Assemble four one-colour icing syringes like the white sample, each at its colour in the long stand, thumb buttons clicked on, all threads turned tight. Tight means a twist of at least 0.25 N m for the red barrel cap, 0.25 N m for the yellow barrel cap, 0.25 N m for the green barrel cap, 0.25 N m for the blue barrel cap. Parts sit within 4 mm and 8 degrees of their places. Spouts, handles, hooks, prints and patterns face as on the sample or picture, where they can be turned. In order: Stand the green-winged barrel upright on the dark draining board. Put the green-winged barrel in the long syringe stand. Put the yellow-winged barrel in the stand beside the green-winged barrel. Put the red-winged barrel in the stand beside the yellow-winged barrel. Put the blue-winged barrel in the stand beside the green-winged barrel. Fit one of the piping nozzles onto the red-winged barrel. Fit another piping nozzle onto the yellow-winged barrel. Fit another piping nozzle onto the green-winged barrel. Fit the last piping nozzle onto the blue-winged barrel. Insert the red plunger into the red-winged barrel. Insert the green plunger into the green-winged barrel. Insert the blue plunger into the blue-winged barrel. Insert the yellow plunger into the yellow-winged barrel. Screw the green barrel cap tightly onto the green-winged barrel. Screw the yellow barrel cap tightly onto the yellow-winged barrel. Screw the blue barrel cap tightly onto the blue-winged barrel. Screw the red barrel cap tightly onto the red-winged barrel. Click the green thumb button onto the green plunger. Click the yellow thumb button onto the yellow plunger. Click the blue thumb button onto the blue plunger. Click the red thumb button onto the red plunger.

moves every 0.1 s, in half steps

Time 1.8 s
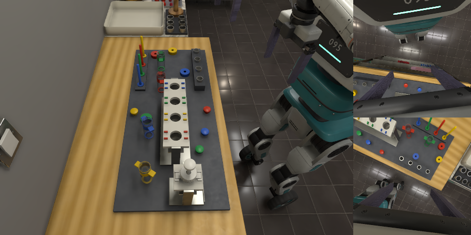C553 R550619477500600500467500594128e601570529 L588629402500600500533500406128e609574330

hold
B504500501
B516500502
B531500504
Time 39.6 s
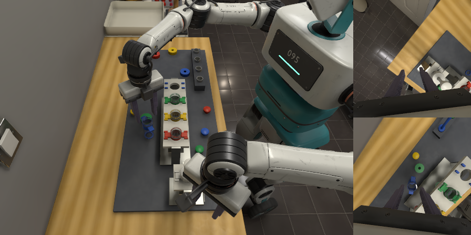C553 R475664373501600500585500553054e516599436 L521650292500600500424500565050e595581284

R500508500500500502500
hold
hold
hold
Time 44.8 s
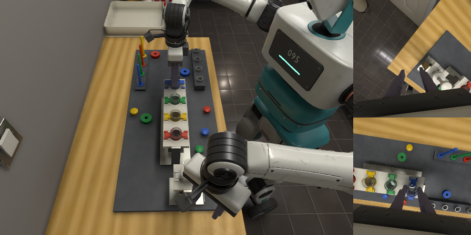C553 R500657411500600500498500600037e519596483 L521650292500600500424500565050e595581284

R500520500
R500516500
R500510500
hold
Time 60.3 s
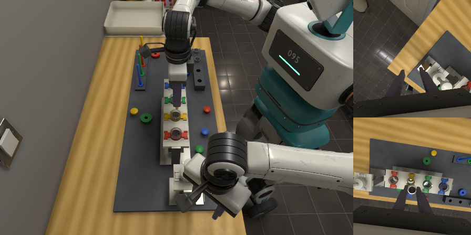C553 R502643373501600501498500600029e518585446 L521650292500600500424500565050e595581284

R493516487
hold
hold
R500500500
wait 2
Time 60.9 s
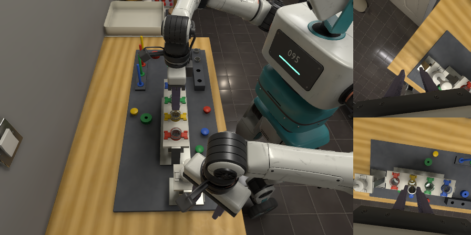C553 R501644372500600500498500600029e518586445 L521650292500600500424500565050e595581284

hold
R500518500
R498534500
R498540500
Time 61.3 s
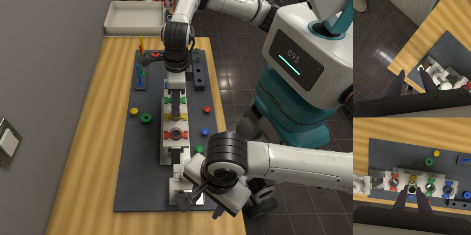C553 R501649372500600500498500600029e517588445 L521650292500600500424500565050e595581284

R500538500
R500532500
R500522500500500500513
R500512500
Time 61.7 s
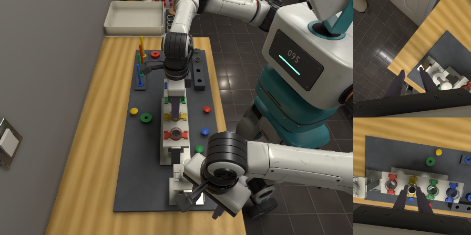C553 R501655372501600500498500600029e516591445 L521650292500600500424500565050e595581284

hold
hold
hold
hold
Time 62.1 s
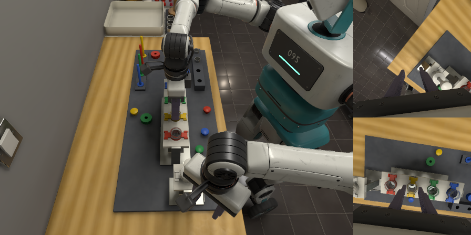C553 R501655372500600500498500600042e516592446 L521650292500600500424500565050e595581284

R503486514500498500504
R508476533
R515480565500496498500
R524492592501494494500
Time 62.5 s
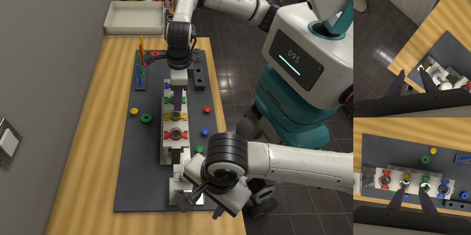C553 R503652382501600500495500600046e516590453 L521650292500600500424500565050e595581284

R527496606501492494500e505500602
R528498608502492496500e513500605
R527498606502492496500e519508601
R527502606501492494500e527512602
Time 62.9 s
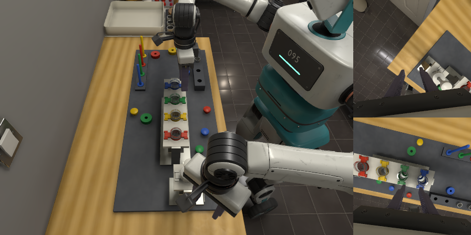C553 R509651405504600500489500599046e518591476 L521650292500600500424500565050e595581284

R527510606501492494500
R527520606501492494500
R527528604503492494500
R525534602504494496500
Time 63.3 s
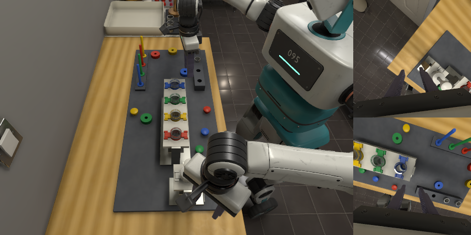C553 R515656428507600501484500599046e527597498 L521650292500600500424500565050e595581284

R525536602502494496500
R527536602501492494500
R525536600504492496500
R525536600504494496500
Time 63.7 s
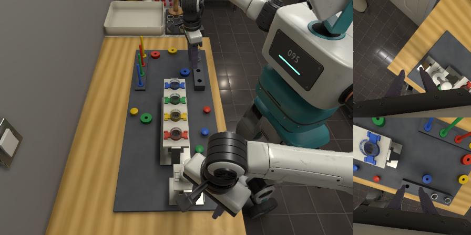C553 R520664451510599502478500598046e541605516 L521650292500600500424500565050e595581284

R525536600502494496500
R527536600502492496500
R527534600504492496500
R524534594504494496500
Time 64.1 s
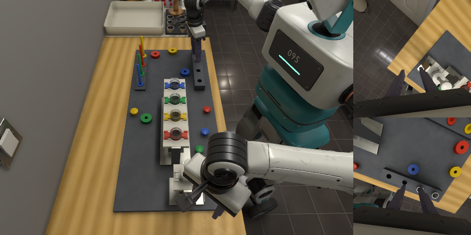C553 R526672472513599503473500596046e561612528 L521650292500600500424500565050e595581284

R515534567502496498500
R508532537
R501520514502498500500e510508501
R500508504
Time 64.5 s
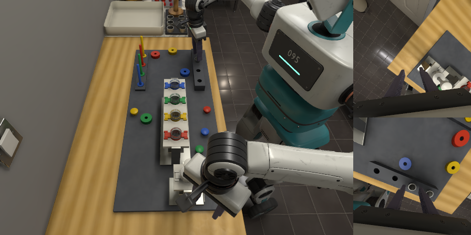C553 R528677480514599504471500596046e571615531 L521650292500600500424500565050e595581284

hold
hold
hold
R500510500
R500518500
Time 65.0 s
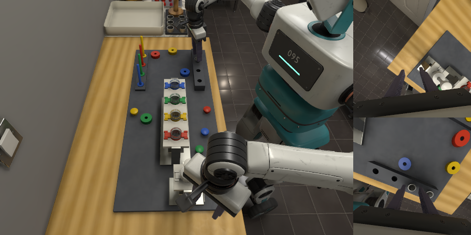C553 R528679480514599504471500596046e571615531 L521650292500600500424500565050e595581284

R500520500
R500518500
hold
hold
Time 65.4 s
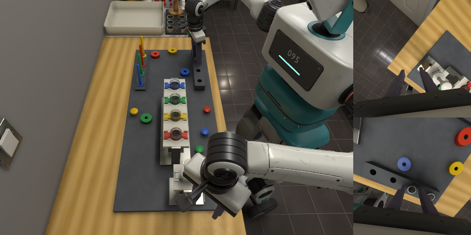C553 R528682480514599504471500596046e571615531 L521650292500600500424500565050e595581284

R500500500
R500500500500500500478
hold
hold
hold
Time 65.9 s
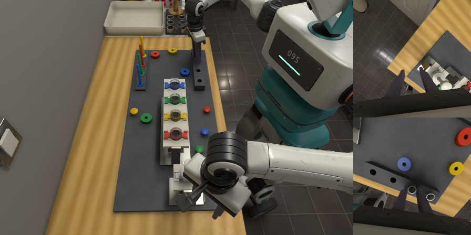C553 R528682480514599504471500596029e571615531 L521650292500600500424500565050e595581284

hold
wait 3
R500480500
R498458496
R494440481
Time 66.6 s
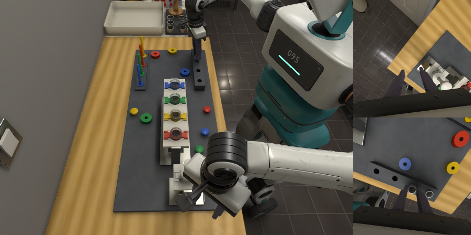C553 R528676479514599504472500596029e570615531 L521650292500600500424500565050e595581284

R488430459
R479438436
R475452418
R472460410
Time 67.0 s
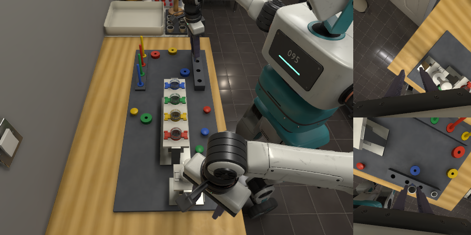C553 R523663464514599505471499596029e555610525 L521650292500600500424500565050e595581284

R472460410e416460445
R472460410e423458442
R472460410e429460435
R472462408e434464431
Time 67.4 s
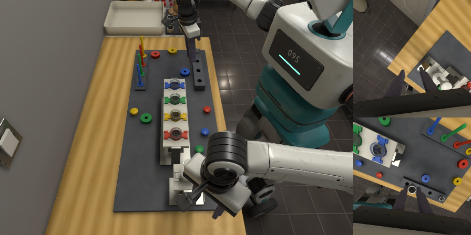C553 R517654445514599505471499596029e537602512 L521650292500600500424500565050e595581284

R472460410e442462426
R472460410
R472460410
R472462410
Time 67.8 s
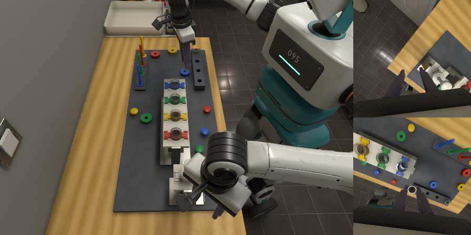C553 R511646425515599505471499596029e525594494 L521650292500600500424500565050e595581284

R472466408
R470476407
R470488405e478478408
R470496405
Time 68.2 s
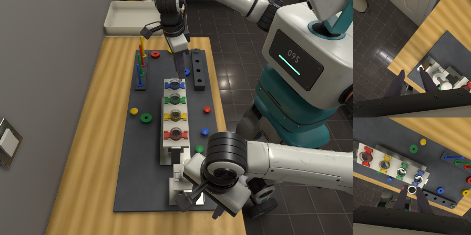C553 R504641404515599505471499596029e518589473 L521650292500600500424500565050e595581284

R470502411
R479512436
R488520465
R495516487
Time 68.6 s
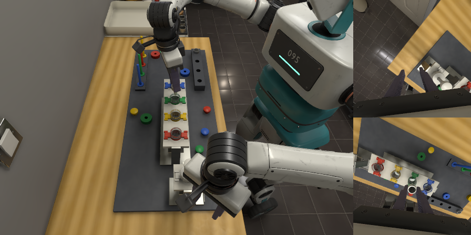C553 R501644392514599505471500596029e516589459 L521650292500600500424500565050e595581284

hold
R498502500
hold
hold
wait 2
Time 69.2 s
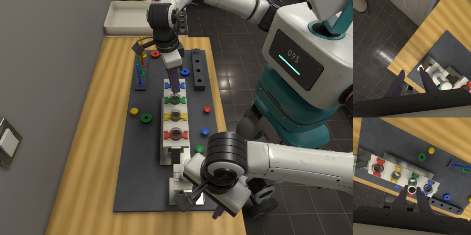C553 R500644391514599504471500596029e516589458 L521650292500600500424500565050e595581284

R500516502
R500532502
R500540500
R500536500
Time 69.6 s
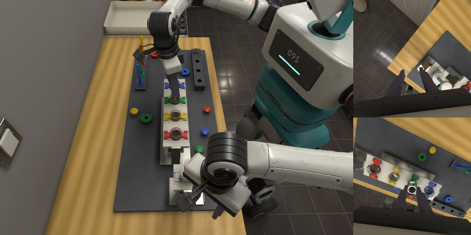C553 R500651392514599504471500596029e515592459 L521650292500600500424500565050e595581284

R500530500
R500522500500500500513
R500512500
hold
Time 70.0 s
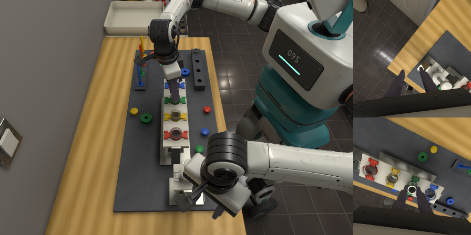C553 R500655392514599505471500596029e515594460 L521650292500600500424500565050e595581284

hold
hold
hold
hold
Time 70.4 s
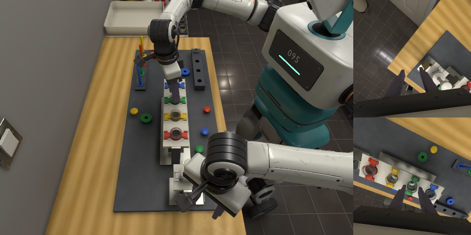C553 R500655392514599505471500596042e515594460 L521650292500600500424500565050e595581284

hold
R503486514500502500504
R509476531
R517480563498504500500
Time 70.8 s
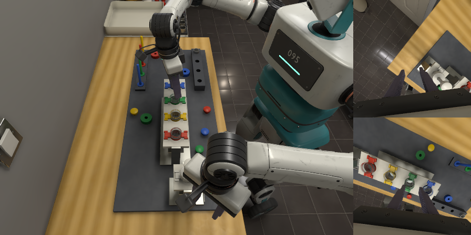C553 R502652396514599504472500596046e515593463 L521650292500600500424500565050e595581284

R522490590500506500500e518496595
R525496604500508500500e525500602
R527500604500508498500e533504603
R527506604502508498500e539514600
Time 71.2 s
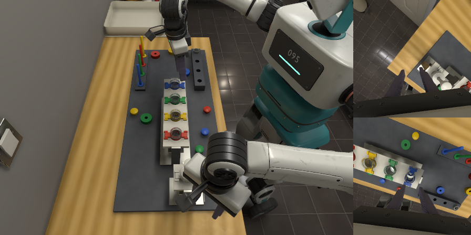C553 R507651419514599502478501598046e521593485 L521650292500600500424500565050e595581284

R527512604502508498500
R525520604502506500500
R525528602502506500500
R527532600502506498500
